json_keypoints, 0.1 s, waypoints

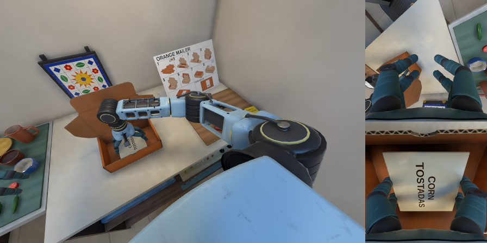R 495 -47 38, -1 -1 -100, 17 99 -1, 112, tips 19 -69 128, 19 69 128, -19 69 129, -19 -69 128. L 470 261 201, 0 -26 -97, 64 74 -20, 30, tips 19 23 131, 19 -23 131, -19 -23 131, -19 23 131. Base. Head -40 52. Camera 112 -47 579, 47 -40 -79, -64 -77 0
{"right": {"points": [496.2, -46.0, 158.0, 484.3, -111.6, 38.4, 506.3, 18.3, 37.5], "thumb": [18.6, -68.7, 128.4], "index": [18.6, 69.3, 128.3], "middle": [-18.6, 69.0, 128.7], "ring": [-18.6, -69.1, 128.4]}, "left": {"points": [469.8, 292.2, 317.1, 485.9, 279.5, 196.3, 454.0, 242.6, 206.2], "thumb": [18.6, 22.9, 131.0], "index": [18.6, -23.0, 131.1], "middle": [-18.6, -22.8, 131.2], "ring": [-18.6, 23.1, 130.7]}, "base": [0.0, 0.0, 0.000], "head": [-0.696, 0.907]}

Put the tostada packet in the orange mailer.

{"right": {"points": [495.7, -48.0, 136.4, 484.9, -110.3, 16.3, 506.9, 14.6, 16.5], "thumb": [18.6, -57.7, 132.4], "index": [18.6, 52.3, 133.3], "middle": [-18.6, 52.0, 133.7], "ring": [-18.6, -53.1, 133.4]}, "left": {"points": [469.9, 292.2, 316.7, 485.8, 279.5, 195.8, 454.2, 242.6, 205.7], "thumb": [18.6, 23.4, 131.2], "index": [18.6, -23.0, 131.6], "middle": [-18.6, -23.2, 131.7], "ring": [-18.6, 23.2, 131.7]}, "base": [0.2, -0.9, 0.001], "head": [-0.691, 0.907]}
